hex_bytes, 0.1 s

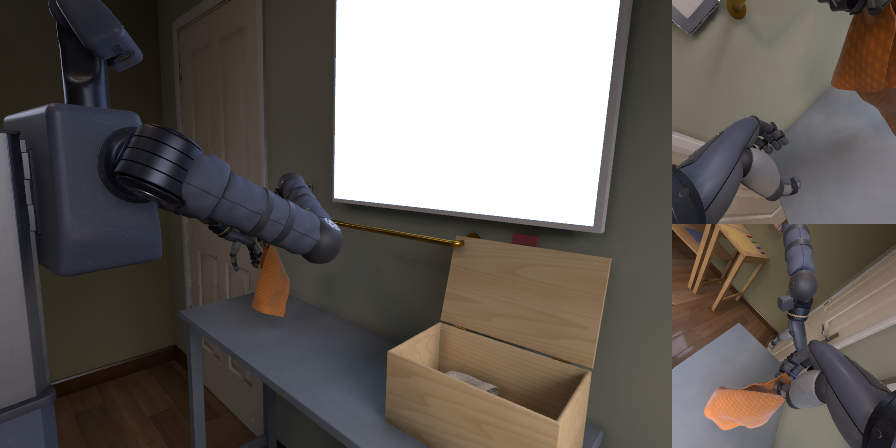R -210 240 1149, -1 98 18, -74 -13 66, 0, tips 16 43 123, 21 57 125, 4 56 125, -13 51 122, -27 53 110. L -306 353 1291, 6 100 3, -86 7 -51, 51, tips 15 -14 124, 21 -80 126, 4 -80 126, -13 -80 121, -28 -82 109. Camera 506, 0 15 99, 100 -1 0

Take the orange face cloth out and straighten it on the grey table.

7FC7FE7F07ED8057B5FFF800800800800800800800800800800800800800800800800800800800800800784800800800800800800800800800800800800800800800
